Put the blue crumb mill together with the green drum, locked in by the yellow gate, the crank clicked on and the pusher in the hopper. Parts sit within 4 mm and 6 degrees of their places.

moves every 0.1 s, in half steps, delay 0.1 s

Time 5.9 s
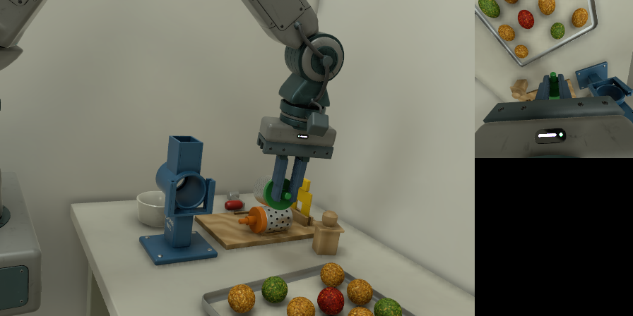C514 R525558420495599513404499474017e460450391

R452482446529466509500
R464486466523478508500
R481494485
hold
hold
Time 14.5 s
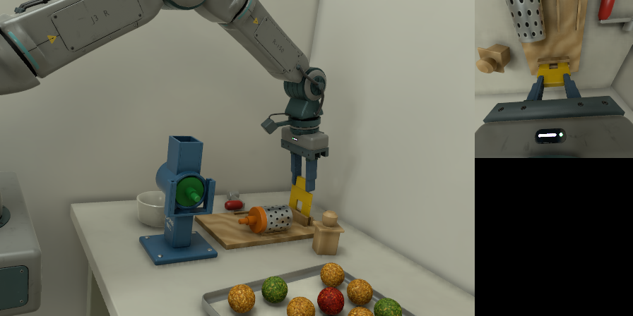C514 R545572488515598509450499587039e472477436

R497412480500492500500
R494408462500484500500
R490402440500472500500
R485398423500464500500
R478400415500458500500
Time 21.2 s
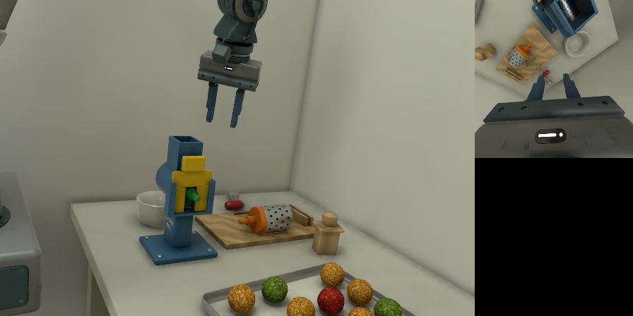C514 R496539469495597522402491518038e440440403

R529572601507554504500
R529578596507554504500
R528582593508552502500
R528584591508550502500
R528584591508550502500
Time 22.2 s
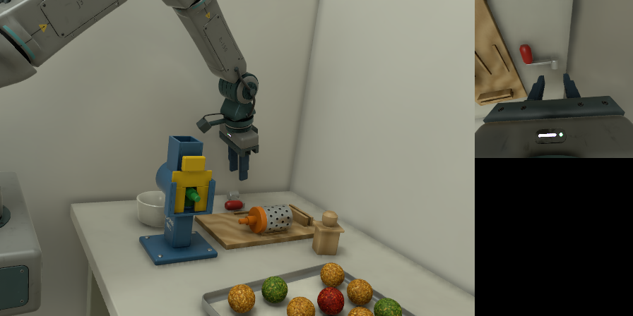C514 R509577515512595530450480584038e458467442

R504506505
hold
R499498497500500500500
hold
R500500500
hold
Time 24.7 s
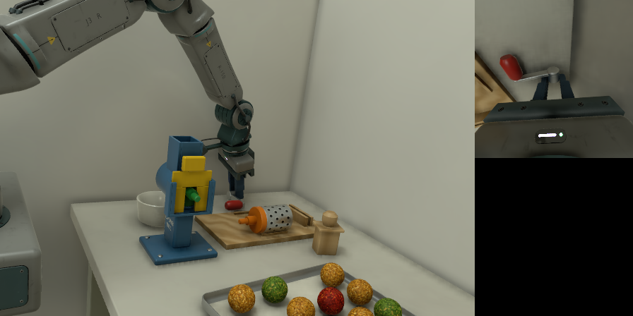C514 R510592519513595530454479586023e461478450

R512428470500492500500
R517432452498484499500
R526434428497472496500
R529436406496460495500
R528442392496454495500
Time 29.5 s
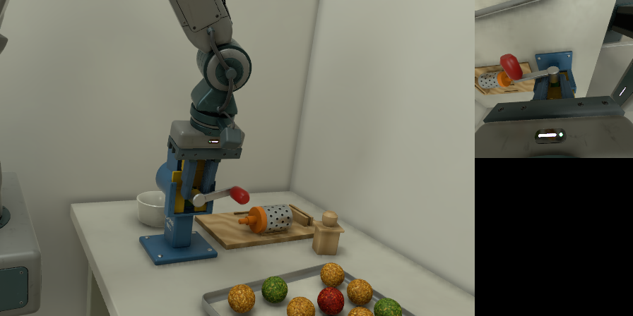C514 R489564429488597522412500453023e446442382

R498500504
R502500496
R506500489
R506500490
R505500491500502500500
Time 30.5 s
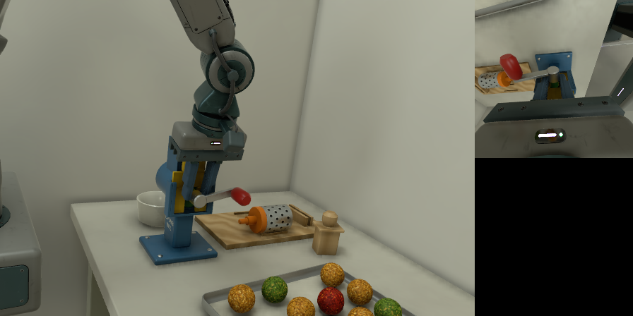C514 R489564428487596524412500452023e447443381

R495500509
R496500507
R498500504
hold
hold
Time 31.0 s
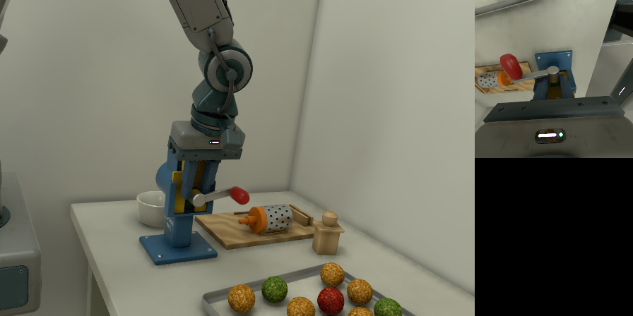C514 R489564429487596524412500452023e446443381

hold
R499500502500498500510
hold
R499500502500500500500
R500500500
hold
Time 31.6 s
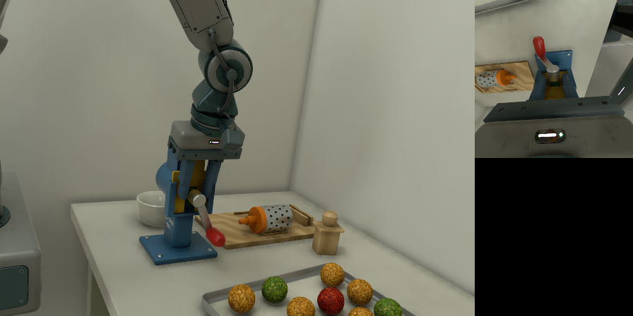C514 R488564429487596523413500452033e446443382

hold
R505472491
R510446485
R521444487
R533462493
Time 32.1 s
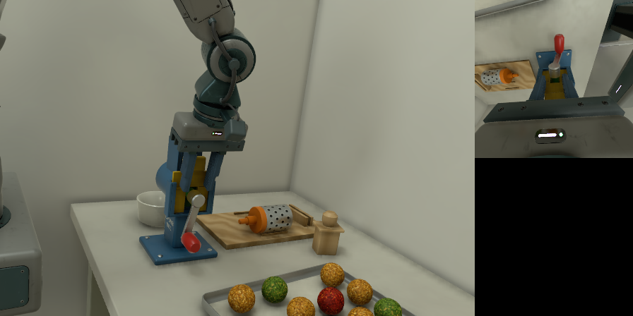C514 R489558428487596523412500452033e442441382

R562486504497500501500
R585506512496498498521
R607520521496498498500
R621524530496500498500
R624524541495500497500
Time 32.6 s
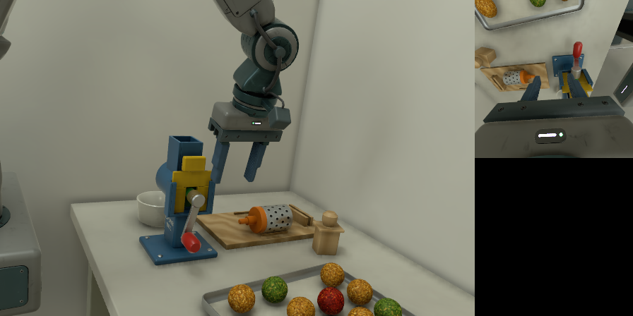C514 R504555429488597522413500451054e453446381

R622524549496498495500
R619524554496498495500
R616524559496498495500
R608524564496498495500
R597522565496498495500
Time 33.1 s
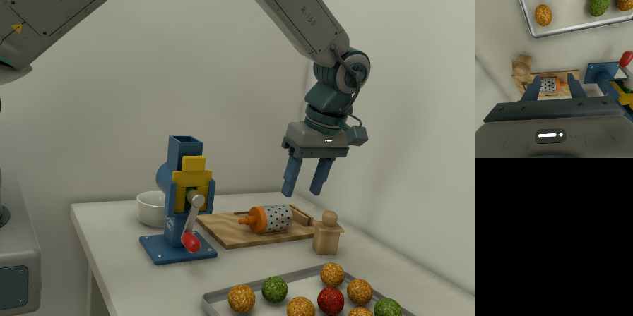C514 R538561442489598517414500450054e478465390

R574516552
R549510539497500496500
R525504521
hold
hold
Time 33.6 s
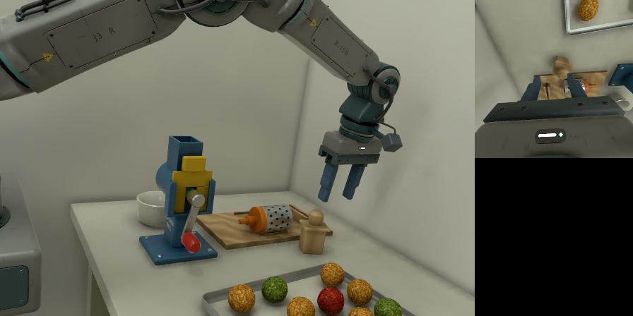C514 R555565454491599515414500449054e489481402

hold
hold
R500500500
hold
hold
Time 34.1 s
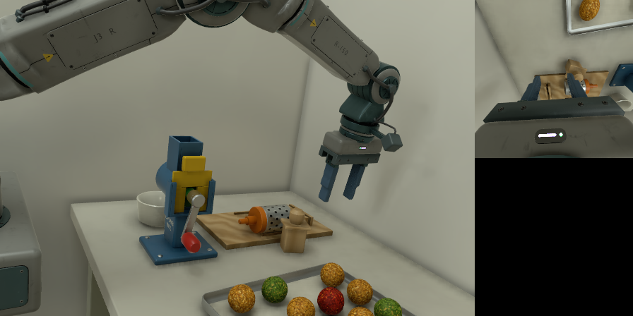C514 R555565454492599515414500449054e489481402

R494500499
R470500497
R441502495
R426508493502500501500
R427520496
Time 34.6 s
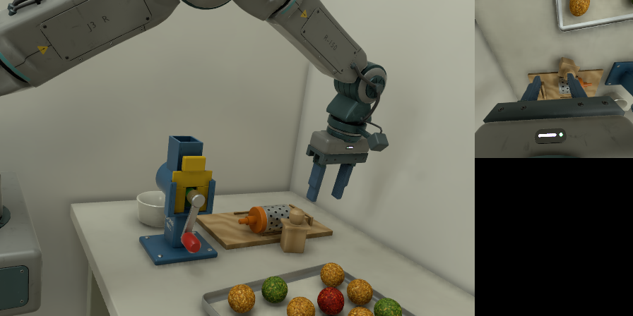C514 R547566453492599515414501449054e486476400

R449540501
R472554505
R487554507
R494544506
R497524505
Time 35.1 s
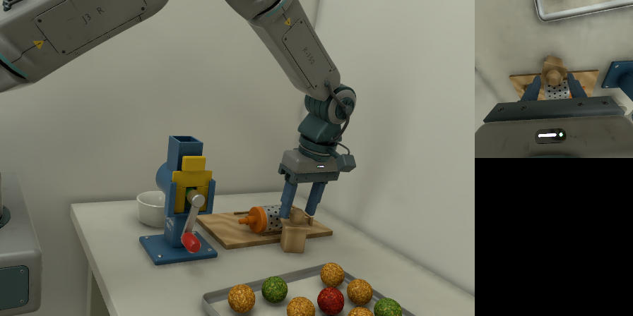C514 R538577454491598515414500449054e483472398

hold
hold
R499500497500500500460
R500500500500500500460
R500500500500500500460
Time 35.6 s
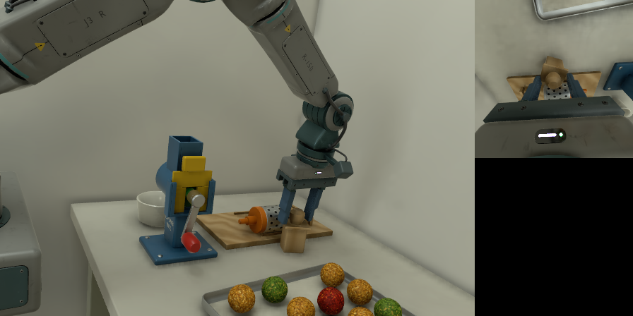C514 R537579454491598515414500449052e485474399

R500500500500500500471
hold
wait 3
R498470499
R496438498500504500500
R484414487500512500500
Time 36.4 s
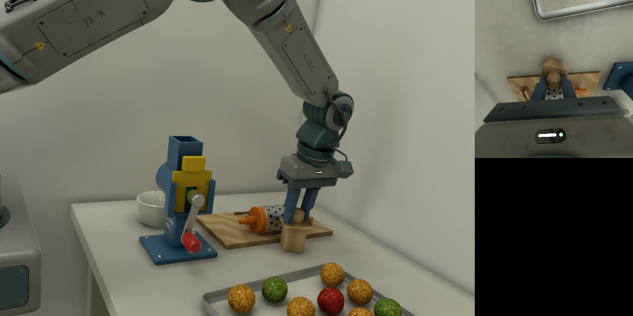C514 R537577454491598515414500449029e484473399

R469408474499522502500
R456402460500530500500
R446398452500538500500
R442396447499542502500
R441398449499542502500
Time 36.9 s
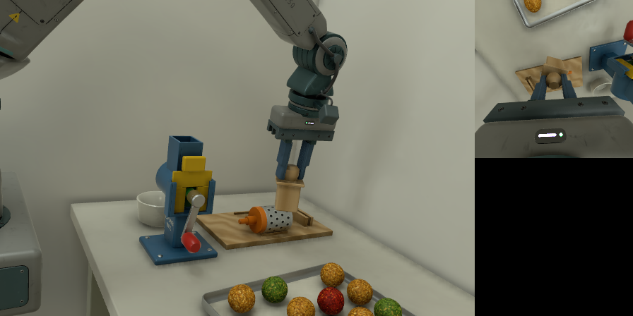C514 R530556448495598517406501465029e467455393

R438398450499542502500
R435400453501544503500
R426406461501548503500
R419418473499552502500
R409436491500556500500
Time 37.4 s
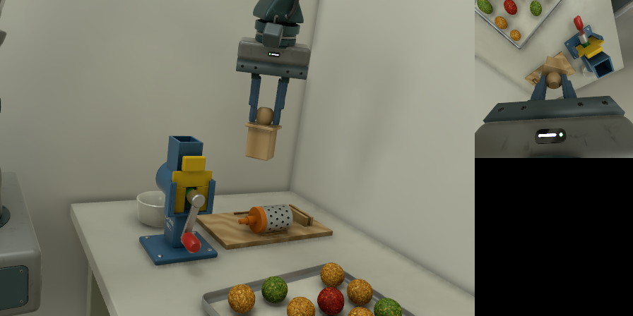C514 R514530435501598518400500504029e436438391

R404458509500556500500
R404486529501554503500
R412508543501548503500
R434518541501536503500
R456518530500522500500
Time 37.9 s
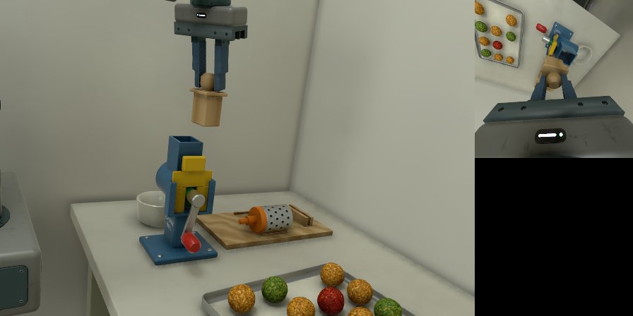C514 R488519438509598515416499555029e406434395

R480512516500510500500
R494504506
hold
hold
hold
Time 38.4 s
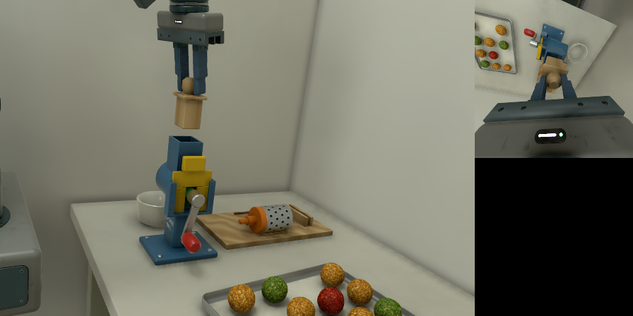C514 R482522442510598514422499563029e402434396

hold
hold
R500516500502500501500
R499532497
R499536497
R500530500
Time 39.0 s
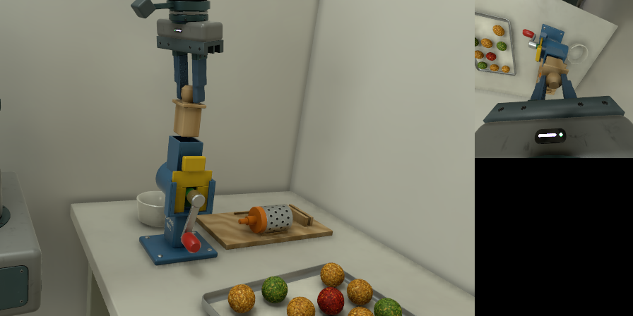C514 R482526441510598515422499563029e404434396

R499518502
R500508500
hold
hold
R500522500
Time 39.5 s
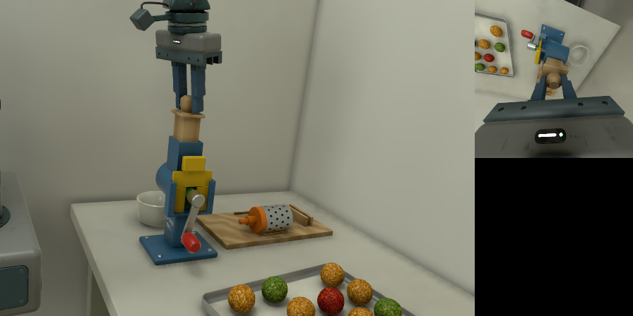C514 R482529442510598515422499563029e406434396

R500544500
R500552500
R500544500
R498524499
R498508499
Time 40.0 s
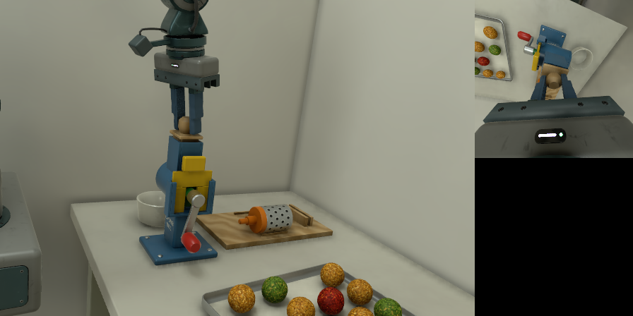C514 R482540442510598515422499563029e412434395

hold
hold
R500500500500500500523
hold
hold
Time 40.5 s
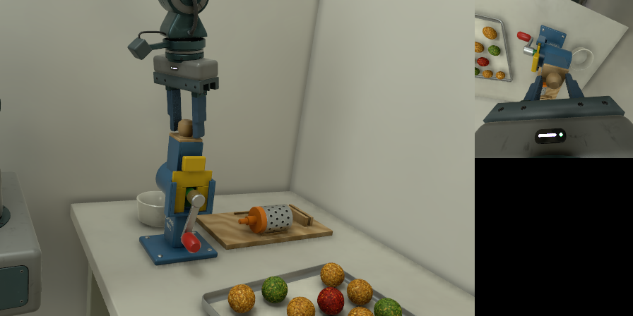C514 R482540442510598515422499563046e413434395

hold
R499484497
R495456493
R487428486
R477412480e416504511
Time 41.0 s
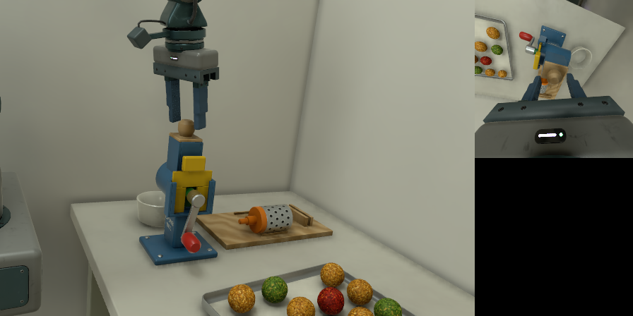C514 R481534441510598515422499563052e409434396

R475416479500500500540e418508512
R476436482499500502540
R482462488499500502540
R491484495500500500522
hold
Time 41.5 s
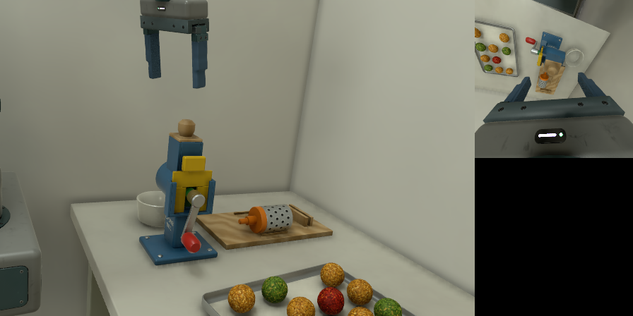C514 R476518436510598515422499563109e391436397

hold
hold
hold
hold
hold
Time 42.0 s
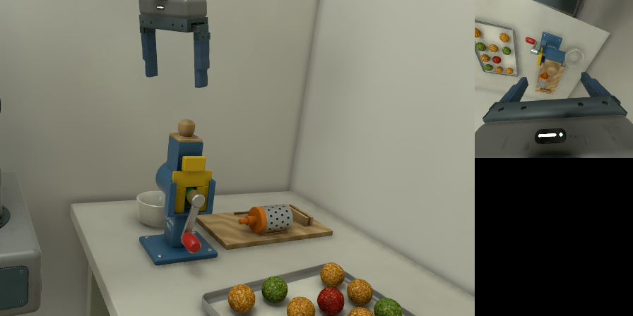C514 R475518437510598515422499563110e391436397

hold
hold
hold
hold
hold
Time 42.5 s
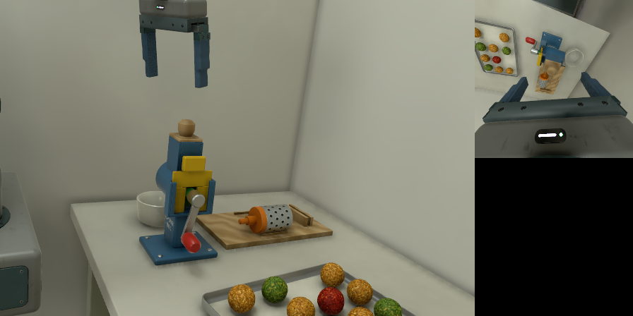C514 R475518437510598515422499563110e391436397

done
